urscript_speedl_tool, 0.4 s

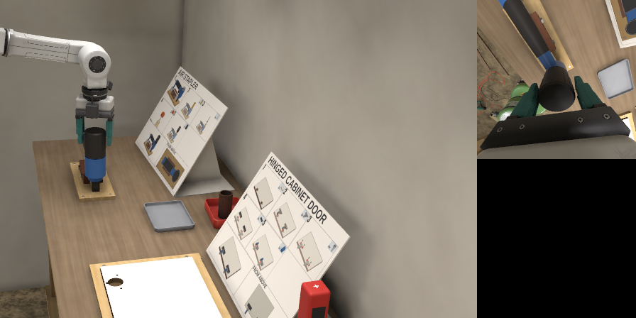R -343 739 1796, 0 100 0, 100 0 -2, 69. Base. Camera 909, 3 39 92, 100 -7 0

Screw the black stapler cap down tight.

speedl(in_tool([0.000, 0.000, 0.000, -0.01, 0.00, -1.72]), a=5)
rq_move(69)
set_base([0.000, 0.000, 0.000])
